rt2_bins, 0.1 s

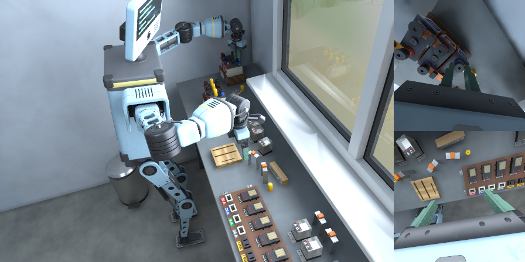R 332 -436 250, 0 1 -100, 0 -100 -1, 110. L 604 402 169, 0 0 -100, 52 -85 -1, 24. Base. Camera 96 -1275 1113, 7 76 -65, 96 -22 -15

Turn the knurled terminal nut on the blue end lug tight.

0 128 128 128 128 128 128 0 128 128 128 128 128 127 254 128 128 128
